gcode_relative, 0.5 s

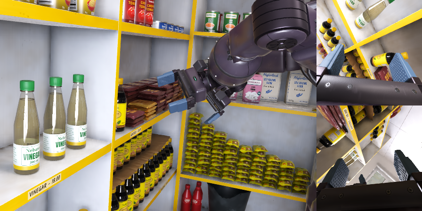R 655 111 792, 57 54 -61, -66 -13 -74, 94. L 713 341 868, 82 45 -35, 57 -56 61, 94. Camera 443 1261 1012, 30 -94 -18, -95 -32 8

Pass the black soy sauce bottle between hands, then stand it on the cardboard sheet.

T1 G91 G1 X4.5 Y4.9 Z-24.5 A-8.7 B-14.3 C12.6 S94.0
T2 G91 G1 X17.2 Y-17.3 Z-14.1 A12.5 B0.1 C-15.1 S94.0
